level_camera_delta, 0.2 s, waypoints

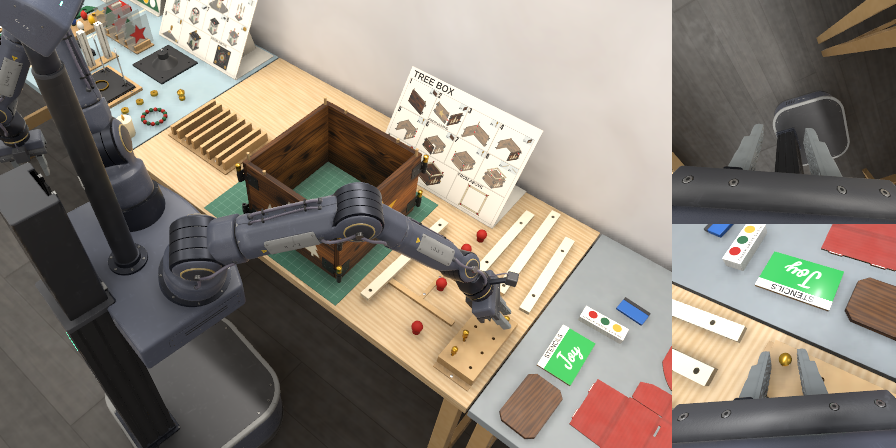R 413 1251 763, 60 79 -12, -19 0 -98, 30. L -784 1150 1137, 0 100 0, 94 0 33, 46. Base. Camera 1313, 1 77 64, 100 -1 0

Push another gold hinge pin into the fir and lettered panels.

R500499500500499500470 L499500500500500500500 B500500500
